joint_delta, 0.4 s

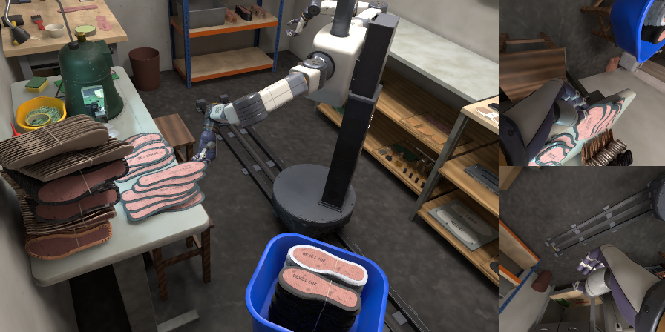R joints 71 106 -74 117 -104 55 32, 460 -564 884, 92 -23 -31, -30 8 -95, 21, tips 15 29 125, 21 65 125, 4 65 125, -12 65 122, -28 67 109. L joints 85 74 -121 108 -137 106 134, 343 595 756, -9 99 8, 20 -6 98, 0, tips 15 -40 124, 21 -52 126, 4 -52 125, -13 -47 121, -28 -49 109. Torso joints 536. Base. Camera -268 1544 1706, 30 -70 -65, -89 -44 6

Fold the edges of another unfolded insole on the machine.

Rt500500500i500500500m500500500l500500499 L500500500500500500500512t500510500i500490500m500491500r500488500l500488500 B500500500
